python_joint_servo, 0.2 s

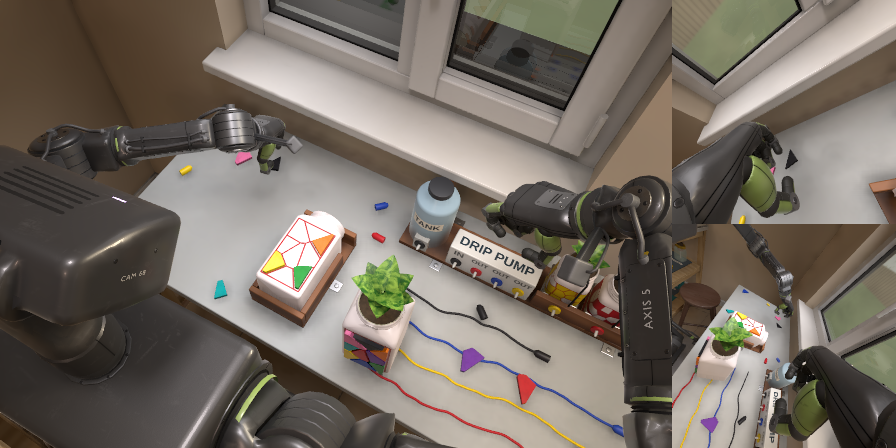R joints 133 74 -121 96 -49 76 128, 423 -338 365, 0 1 -100, 33 94 1, 17, tips 17 24 107, 17 70 108, 6 44 74, -10 40 66, -21 39 59. L joints 57 36 -67 100 30 -83 70, 548 157 133, 0 -1 -100, -98 -20 1, 21, tips 16 -22 107, 17 -72 108, 6 -43 74, -10 -41 66, -21 -39 59. Torso joints 447. Base. Camera -13 -288 1032, 45 24 -86, 46 -89 0
right.servo_j([2.324, 1.296, -2.113, 1.674, -0.855, 1.325, 2.231])
right.gripper.move(0.017)
right.move_thumb(0.017, 0.024, 0.107)
right.move_index(0.017, 0.070, 0.108)
right.move_middle(0.006, 0.044, 0.074)
right.move_ring(-0.010, 0.040, 0.066)
right.move_little(-0.021, 0.039, 0.059)
left.servo_j([1.000, 0.627, -1.177, 1.749, 0.531, -1.441, 1.223])
left.gripper.move(0.021)
left.move_thumb(0.016, -0.022, 0.107)
left.move_index(0.017, -0.072, 0.108)
left.move_middle(0.006, -0.043, 0.074)
left.move_ring(-0.010, -0.041, 0.066)
left.move_little(-0.021, -0.039, 0.059)
torso.move(0.447)
base.move(0.000, 0.000, 0.000)

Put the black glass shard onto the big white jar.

right.servo_j([2.323, 1.297, -2.114, 1.675, -0.855, 1.323, 2.230])
right.gripper.move(0.018)
left.servo_j([0.989, 0.553, -1.180, 1.540, 0.459, -1.446, 1.351])
left.gripper.move(0.020)
left.move_index(0.016, -0.072, 0.108)
left.move_ring(-0.010, -0.041, 0.065)
left.move_little(-0.021, -0.039, 0.060)
